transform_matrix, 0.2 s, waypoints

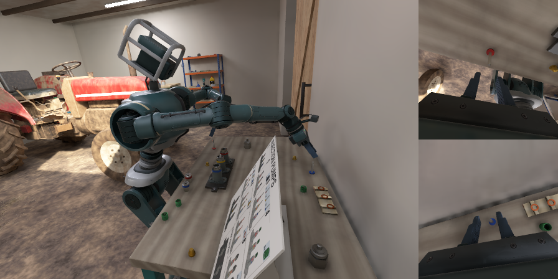R 699 39 99, 58 -5 -81, -9 -100 0, 35. L 198 274 102, -41 -5 -91, 9 -100 2, 35. Base. Camera 499 -822 495, -26 90 -35, 96 25 -9
right matrix: 0.810 -0.086 0.580 0.699 -0.072 -0.996 -0.047 0.039 0.582 -0.003 -0.813 0.099; gripper: 0.035
left matrix: 0.907 0.085 -0.412 0.198 0.070 -0.996 -0.052 0.274 -0.415 0.019 -0.910 0.102; gripper: 0.035
base: 0.000 0.000 0.000

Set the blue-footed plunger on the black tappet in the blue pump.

right matrix: 0.809 -0.097 0.580 0.699 -0.082 -0.995 -0.052 0.037 0.583 -0.005 -0.813 0.100
left matrix: 0.906 0.083 -0.416 0.196 0.072 -0.997 -0.041 0.275 -0.418 0.007 -0.909 0.094
